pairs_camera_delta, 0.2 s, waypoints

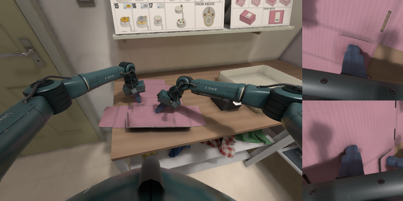R 36 54 607, -54 62 56, -84 -38 -39, 0. L -70 1 662, 20 71 67, -98 17 12, 0. Base. Head 0 43. Camera 472, 0 -73 -68

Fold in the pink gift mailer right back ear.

R: position x=+30 y=-18 z=-2 rotation rx=-0.1 ry=+3.0 rz=-3.6 grip=+1 | L: position x=+0 y=+5 z=+6 rotation rx=+0.0 ry=-0.1 rz=+0.1 | base forward=+0 left=+0 turn_left=+0.0
